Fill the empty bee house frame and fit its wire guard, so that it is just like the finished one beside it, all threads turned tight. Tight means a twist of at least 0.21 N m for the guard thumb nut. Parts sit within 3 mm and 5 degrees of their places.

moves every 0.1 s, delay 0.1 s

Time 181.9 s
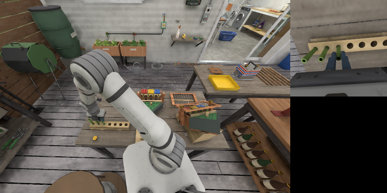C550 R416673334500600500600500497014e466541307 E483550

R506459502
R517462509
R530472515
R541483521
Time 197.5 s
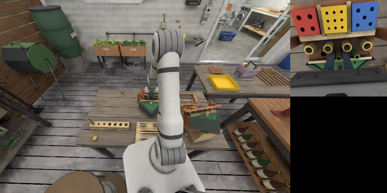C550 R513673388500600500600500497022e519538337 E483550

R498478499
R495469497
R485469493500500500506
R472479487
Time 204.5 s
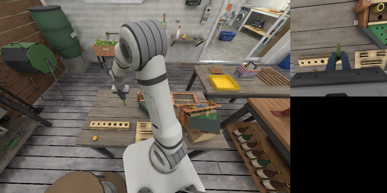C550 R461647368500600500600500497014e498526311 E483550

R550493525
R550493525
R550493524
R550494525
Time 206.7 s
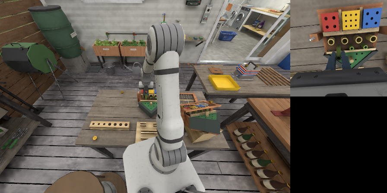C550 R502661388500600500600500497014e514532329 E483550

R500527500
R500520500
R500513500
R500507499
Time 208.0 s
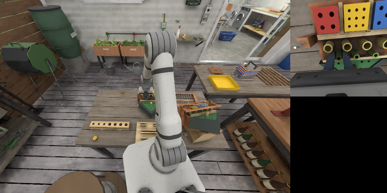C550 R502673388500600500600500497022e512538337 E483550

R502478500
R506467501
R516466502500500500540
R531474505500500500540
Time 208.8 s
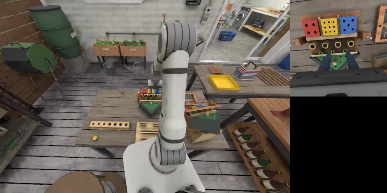C550 R522657391500600500600500498045e523531327 E483550

R555497508500500499534
R555498508500500499500
R554501508
R554505509
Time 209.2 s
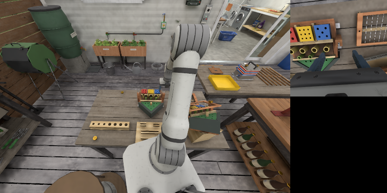C550 R545655395500600500600500498081e533532329 E483550

R552511509
R550519508
R547526507
R545530507
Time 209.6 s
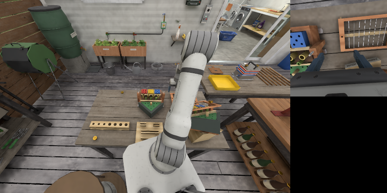C550 R567661398500600500600500498084e545537334 E483550

R544532507
R543533507
R542533506
R540531506
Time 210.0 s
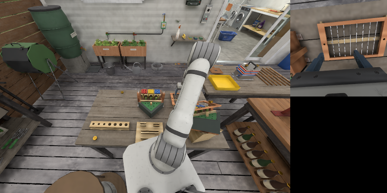C550 R586675401500600500600500498084e557549342 E483550

R533525505
R523517504
R512509502
R505503501
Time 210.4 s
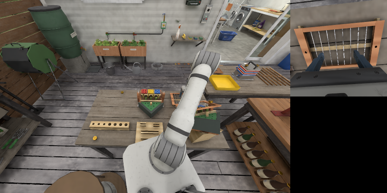C550 R598685403500600500600500498084e566559346 E483550

hold
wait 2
R500504500
R500510500
R500517500
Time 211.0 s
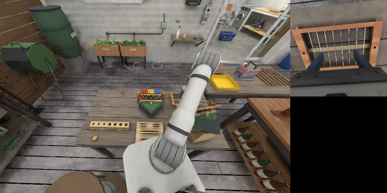C550 R599686404500600500600500498084e567561347 E483550

R500520500
R500519499
R500513500
R500506500
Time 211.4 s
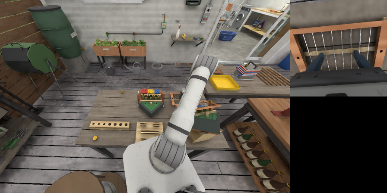C550 R598693403500600500600500498084e568565350 E483550

hold
R500500500
R500500500500500500495
hold
hold
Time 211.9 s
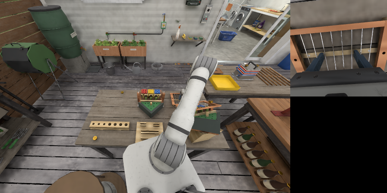C550 R599695404500600500600500498084e569567350 E483550

R500500499500500500495
hold
R500500500500500500495
hold
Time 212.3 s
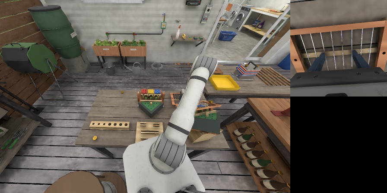C550 R599695403500600500600500498075e569567350 E483550

R500500500500500500495
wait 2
R500491500
R499481500
R495467500
R490456499
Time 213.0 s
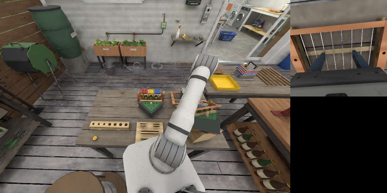C550 R598690403500600500600500498075e568564349 E483550

R481451499
R472451498
R466454498
R463456498
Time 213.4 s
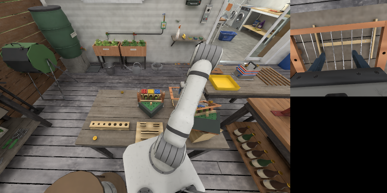C550 R589670403501600500600499497075e560551342 E483550

R457464499
R451473498
R446484498
R444491498
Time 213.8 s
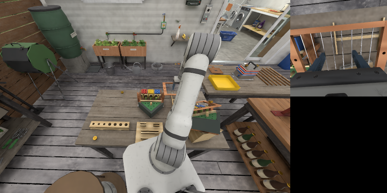C550 R570656402501600500600499497075e548539335 E483550

R444495498
R443496497
R443495497
R443495497
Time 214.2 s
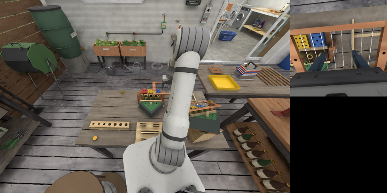C550 R546654401501600500600499497075e536535332 E483550

R443496498
R444497498
R451504498
R462511498
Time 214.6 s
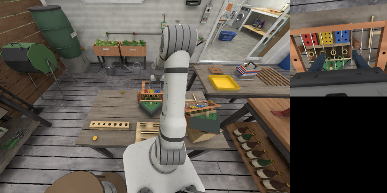C550 R522653400501600500600499497075e525533331 E483550

R477517499
R490517500
R498511500
hold
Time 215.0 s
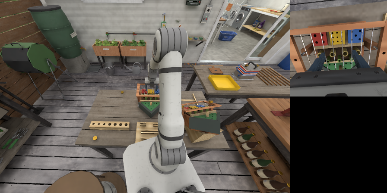C550 R514659400500600500600500498075e520535334 E483550

hold
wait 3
R500500500
R500502500
R500504500
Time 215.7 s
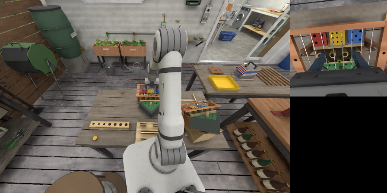C550 R514660400500600500600500498075e520536334 E483550

R500504500
R500504500
R500505500
R500505500
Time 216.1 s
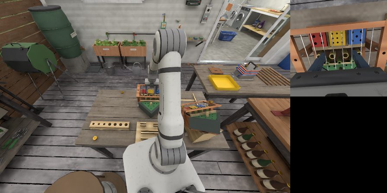C550 R514662400500600500600500498075e520536335 E483550

R500505500
R500505500
R500505500
R500505500
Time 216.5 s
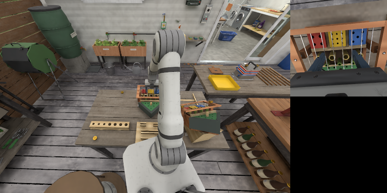C550 R514664400500600500600500498075e520537337 E483550

R500505500
R500505500
R500505500
R500505499
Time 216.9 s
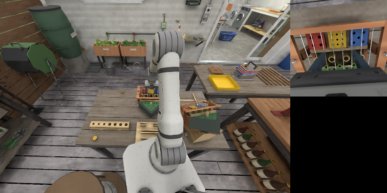C550 R514666400500600500600500498075e519539338 E483550

R500504499
R500502500
hold
hold
hold
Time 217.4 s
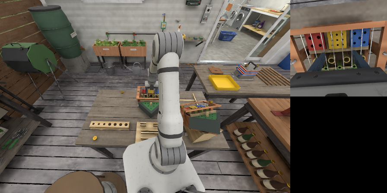C550 R514668400500600500600500498075e519539339 E483550

R500500500500500500510
R500500500500500500507
hold
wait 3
R500496499
